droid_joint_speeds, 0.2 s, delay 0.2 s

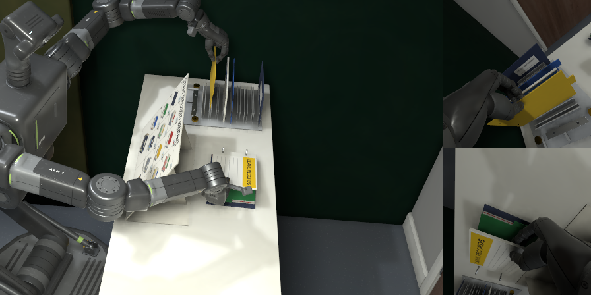R joints 88 3 -93 47 114 -61 130, 614 120 64, 5 94 -34, -6 -33 -94, 1, tips 15 38 123, 24 52 126, 7 54 126, -10 43 56, -22 42 51. L joints 139 89 -116 96 77 -73 18, 453 562 212, -1 7 -100, -98 -22 0, 0, tips 15 -42 124, 24 -54 125, 6 -53 125, -10 -42 56, -22 -41 51. Torso joints 236. Base. Camera 795 -1129 1383, -12 72 -68, 97 24 9

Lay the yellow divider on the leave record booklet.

[0.01, 0.00, 0.01, -0.03, 0.01, -0.02, -0.02, 0.99, -0.005, -0.070, 0.020, 0.014, 0.051, 0.016, 0.005, 0.036, 0.015, 0.000, 0.000, 0.000, 0.000, 0.000, 0.000, 0.14, -0.27, 0.33, -0.20, 0.29, -0.45, 0.02, 1.00, 0.000, 0.000, 0.000, 0.000, 0.000, 0.000, 0.000, 0.000, 0.000, 0.000, 0.000, 0.000, 0.000, 0.000, 0.000, 0.000, 0.000, 0.000, 0.00]
